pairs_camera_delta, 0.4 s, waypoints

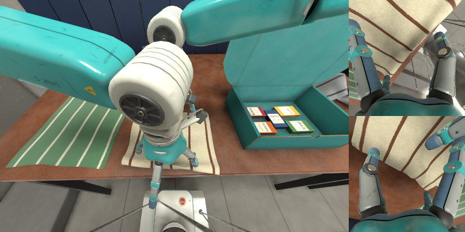R -9 -31 393, 0 61 79, -97 -18 14, 126, tips 0 -73 123, 95 0 109, 0 73 124, -91 0 112. L -21 102 290, -1 62 78, 98 18 -13, 126, tips 0 73 123, 96 0 108, 0 -72 124, -96 0 109. Base. Head 0 52. Camera 352, 0 -61 -79

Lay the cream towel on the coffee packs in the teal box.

R: position x=+0 y=+2 z=+3 grip=-19 thumb thumb_x=+0 thumb_y=+13 thumb_z=+0 index index_x=+1 index_y=+0 index_z=-1 middle middle_x=+0 middle_y=-12 middle_z=+0 ring ring_x=-5 ring_y=+0 ring_z=-4 | L: position x=+0 y=+2 z=+2 grip=-21 thumb thumb_x=+0 thumb_y=-14 thumb_z=+0 index index_x=-1 index_y=+0 index_z=+0 middle middle_x=+0 middle_y=+13 middle_z=-1 ring ring_x=+0 ring_y=+0 ring_z=+0 | base forward=+0 left=+0 turn_left=+0.0
